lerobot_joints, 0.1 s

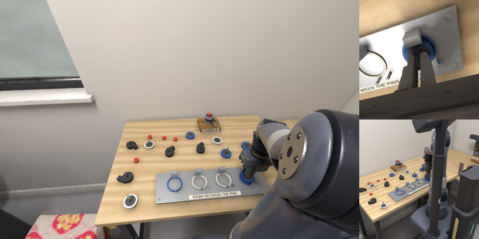R joints 31 10 109 0 61 -30, 330 -161 53, 0 0 -100, -1 -100 0, 8. Torso joints 366. Base. Camera 26 146 584, 78 -7 -62, -9 -100 0
{"j1.pos": 30.8, "j2.pos": 10.0, "j3.pos": 108.7, "j4.pos": -0.1, "j5.pos": 61.4, "j6.pos": -30.3, "grip.pos": 7, "t1.pos": 365.5, "forward.pos": 0.0, "left.pos": 0.0, "turn_left.pos": 0.0}

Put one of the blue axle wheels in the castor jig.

{"j1.pos": 30.8, "j2.pos": 10.3, "j3.pos": 108.9, "j4.pos": -0.2, "j5.pos": 60.9, "j6.pos": -30.6, "grip.pos": 18, "t1.pos": 365.6, "forward.pos": 0.0, "left.pos": 0.0, "turn_left.pos": 0.0}
